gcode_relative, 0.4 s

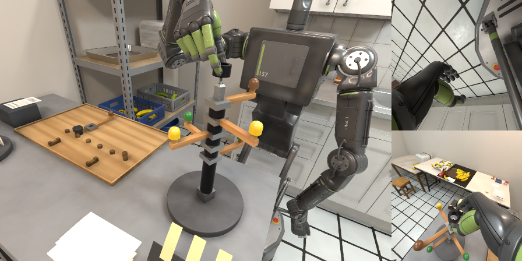R 542 15 1240, -16 46 -87, 94 35 2, 19, tips 15 23 124, 15 68 125, 6 45 65, -10 43 58, -22 41 52. L 43 283 461, -87 5 -49, -47 -39 79, 50, tips 15 -14 125, 21 -79 126, 4 -80 125, -12 -80 122, -28 -82 109. Base. Camera 885 217 1327, -70 -50 -51, -62 78 7

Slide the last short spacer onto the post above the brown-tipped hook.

T1 G91 G1 X-1.8 Y2.0 Z-33.8 A0.0 B0.0 C0.0 S3.7
T2 G91 G1 X0.0 Y0.0 Z0.0 A0.0 B0.0 C0.0 S49.7
